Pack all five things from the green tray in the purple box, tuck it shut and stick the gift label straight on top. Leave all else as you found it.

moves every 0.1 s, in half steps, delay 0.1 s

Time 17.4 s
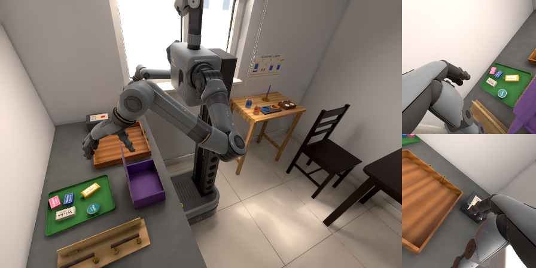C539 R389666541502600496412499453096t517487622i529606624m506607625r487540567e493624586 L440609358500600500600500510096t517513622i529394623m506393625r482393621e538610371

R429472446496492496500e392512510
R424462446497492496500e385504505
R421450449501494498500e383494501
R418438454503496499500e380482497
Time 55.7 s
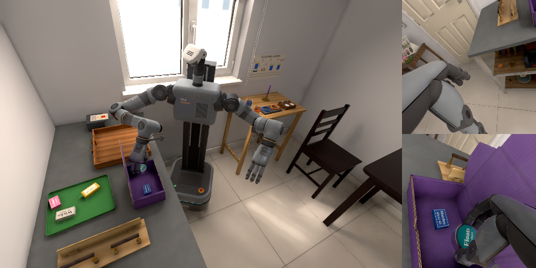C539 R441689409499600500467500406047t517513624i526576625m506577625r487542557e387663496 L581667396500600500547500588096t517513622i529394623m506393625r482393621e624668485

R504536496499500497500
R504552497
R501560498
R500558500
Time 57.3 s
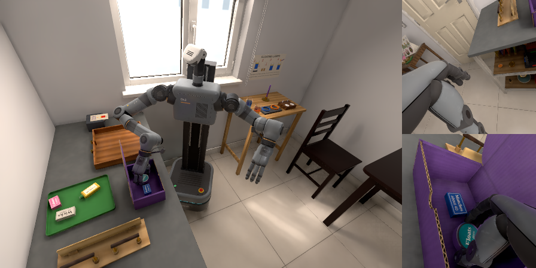C539 R442711408500600500466500406054t517510624i527580625m506581625r487542557e390671500 L581667396500600500547500588096t517513622i529394623m506393625r482393621e624668485

Rt500498500r500498506
Rr500499506
Ri500501500r500500505
hold
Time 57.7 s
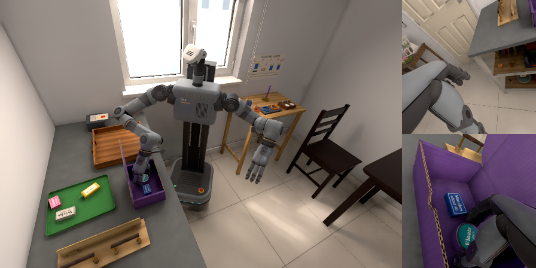C539 R441711408500600500466500406063t517507624i527586625m506587625r487540564e389671500 L581667396500600500547500588096t517513622i529394623m506393625r482393621e624668485

Rr500500502
hold
hold
R500474500e494486495
R500446500e490476488
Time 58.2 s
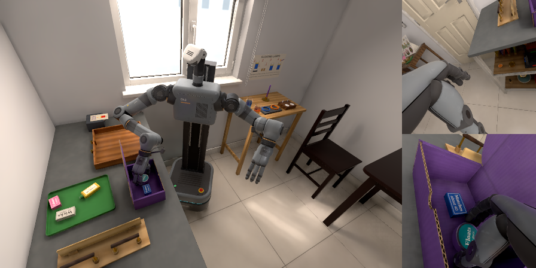C539 R441711408500600500466500406063t517507624i527586625m506587625r487540566e389671500 L581667396500600500547500588096t517513622i529394623m506393625r482393621e624668485

R498420499
R500406500502498501500t500502500i500497500m500497500
R505398494503492504500i500499500m500498500
R513398487501484507500t500507500i500497500m500497499r500500498
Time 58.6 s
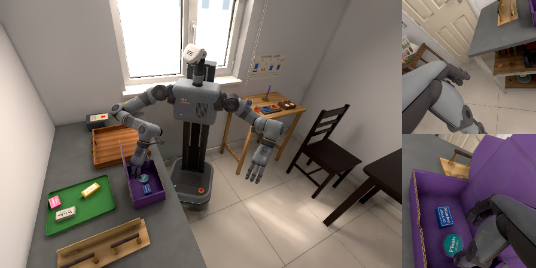C539 R441693408500600500467500406061t517508624i527585625m506585625r487540566e387665497 L581667396500600500547500588096t517513622i529394623m506393625r482393621e624668485

R522398482499478511500t500499500i500500499m500499500r500500501
R526400480498472513500t500503500i500497500m500497500r500501500
R522400478498470513500t500499500i500499500m500499500r500500501e509454446
R516400477498472513500e509452451
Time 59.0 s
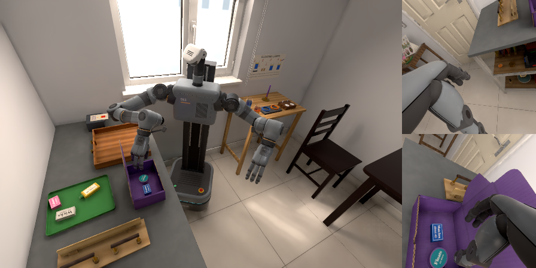C539 R446671404492600498485497401056t517511624i527583624m506583625r487541566e389658486 L581667396500600500547500588096t517513622i529394623m506393625r482393621e624668485

R506398479499474511500e508452457
R496400478498476508500e508452466
R479404476498480508500
R462410474498482508500
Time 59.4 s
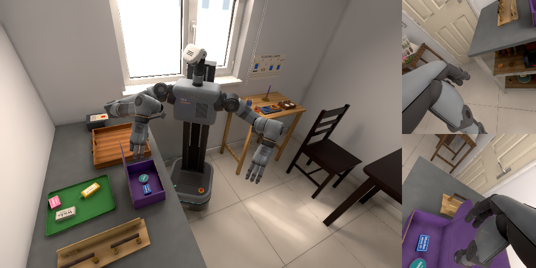C539 R446649399484599495504496400055t517510624i527582625m506583624r487540567e390648477 L581667396500600500547500588096t517513622i529394623m506393625r482393621e624668485

R438428471498484508500
R422448467499486506500
R411472464500488504500
R406492459498490504500
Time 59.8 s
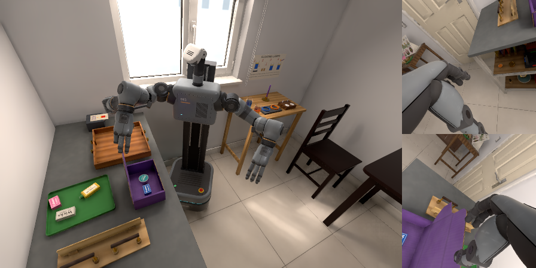C539 R432634392480598492516496401056t517510624i527582625m506583624r487540567e389640476 L581667396500600500547500588096t517513622i529394623m506393625r482393621e624668485

R406512459498492504500
R407526457499494502500
R413538458499496502500
R416546457499496502500
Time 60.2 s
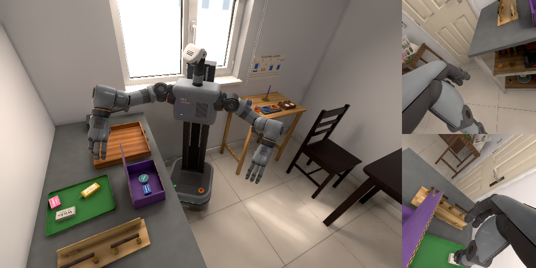C539 R412637383479597491522496402056t517510624i527582625m506583624r487540567e387640480 L581667396500600500547500588096t517513622i529394623m506393625r482393621e624668485

R422556460499496502500
R426560460
R432566461499498502500
R436572463501496503500
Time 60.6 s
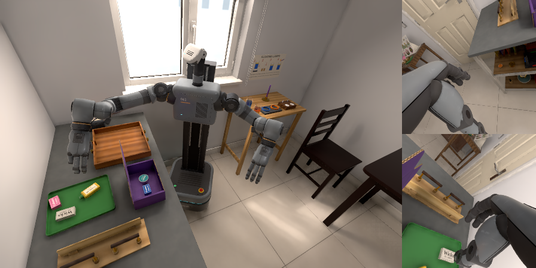C539 R395650374478597491524496403056t517510624i527582625m506583624r487540567e387644481 L581667396500600500547500588096t517513622i529394623m506393625r482393621e624668485

R440576463500494504500
R445578463498494504500
R447584467501494503500
R453586469501492503500
